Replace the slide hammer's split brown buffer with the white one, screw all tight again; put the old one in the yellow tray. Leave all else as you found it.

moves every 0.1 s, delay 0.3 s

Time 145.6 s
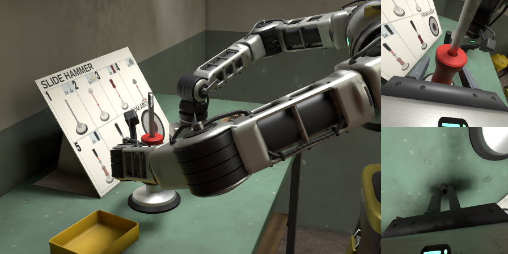C520 R500633537500600500404500471018e551558584 L478610511515534593599500484070e505565403

R500494500
R499485500 L500500499
R500476501 L500499499
R505470507497503499500 L500496499
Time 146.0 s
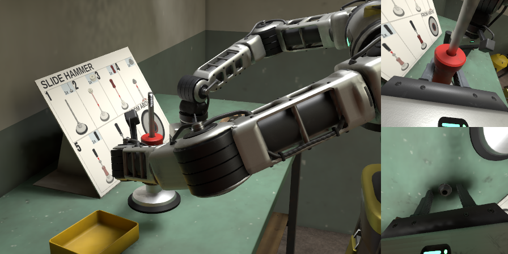C520 R500633537500600500404500471058e551557584 L479610511516534593599500483039e505565403

R511468514494506498500 L500491499
R519475525489509497500e533487526 L500478500
R526485534484513497500 L499464500
R532494541481517497500 L499454500
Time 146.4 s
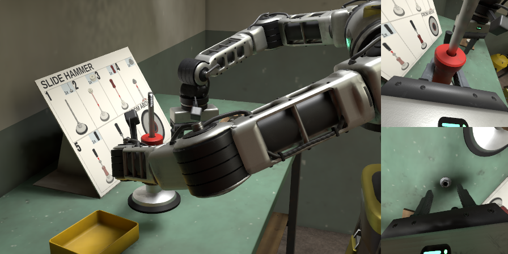C520 R502620540501600496403500476058e556552589 L479610511515535592599500484039e505564402

R534499545479518498500 L500452500
R534500546478518500500 L500451499
R533500547479518502500 L500453499e498470494
R532499548479518503500 L500452500e499468495
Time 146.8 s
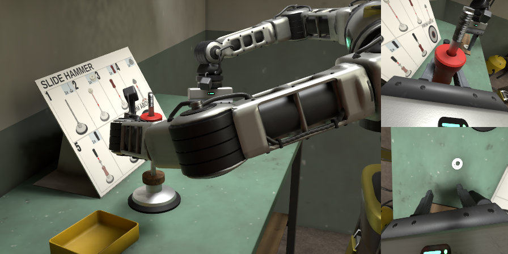C520 R515616558500595468400500499058e581550602 L478593511515535593599500484039e503554399

R531499547479518504500 L499453499e500470496
R529499544481517505500 L500454499
R525498539484515506500 L501457497
R518498528488511505500 L506468486497500501500
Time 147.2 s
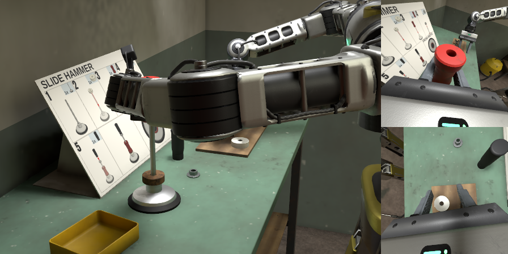C520 R528616576486581444403500524058e601547605 L479575511515534593599500484039e503544397

R511499518493507503500 L511481472493500501500
R505499508497503502500 L517498460492499501500
L521513456491500501500
R500500499 L522532464493501501500e517500473
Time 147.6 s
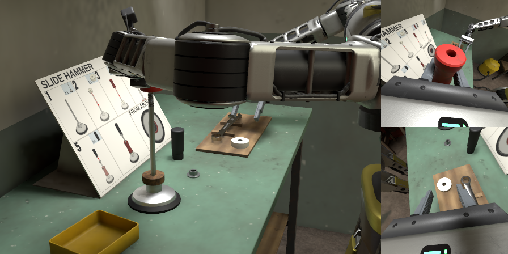C520 R538616592466565432410500544058e613543604 L481559505515539591599500484039e506530391

L521545475495501501500
L522553482
L522554484500500500500
L522554485503500499500
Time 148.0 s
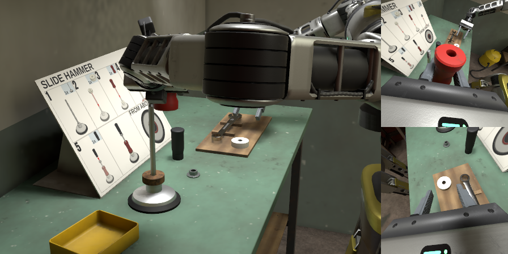C520 R538615593466565432411499545058e613543604 L490572489514549586599500484039e514530379

L521553486505500499500
L520551487507500499500
L519549488509500499500e515541492
L515547490508500499500e513538498
